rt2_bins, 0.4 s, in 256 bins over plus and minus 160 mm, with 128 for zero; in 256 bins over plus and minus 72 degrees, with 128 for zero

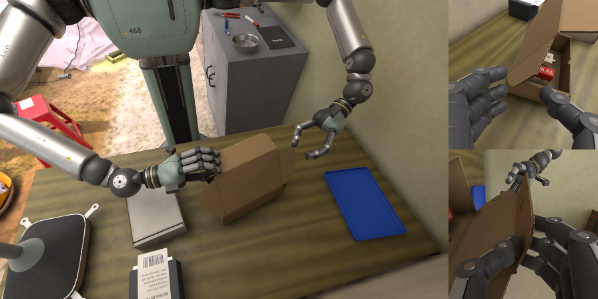R 551 93 208, 4 100 4, -18 -3 98, 0, tips 0 -9 145, 23 16 148, 0 7 146, -23 0 142. L 538 373 173, 38 -79 -49, -90 -44 0, 36, tips 0 28 145, 23 -26 147, 0 -26 146, -23 -26 147. Base. Camera 814 38 674, -54 16 -82, 25 97 2

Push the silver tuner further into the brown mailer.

0 127 128 114 141 70 125 255 128 127 129 128 128 128 128 128 128 128 128 128 128 128 128 128 128 128 183 128 128 128 128 128 128 128 128 128 128 128 128 128 128 128
